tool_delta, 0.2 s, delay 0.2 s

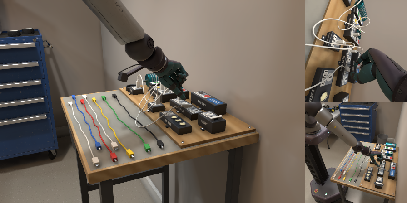R 89 294 869, 61 79 -6, 9 0 100, 9, tips 14 30 124, 15 65 126, 7 43 74, -10 40 66, -22 39 60. Base. Camera 1190, -1 34 94, 100 2 0

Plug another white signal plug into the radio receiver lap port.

R505498502485487483499t500499500i500500500m500500500r500500499l500500500 B500500500
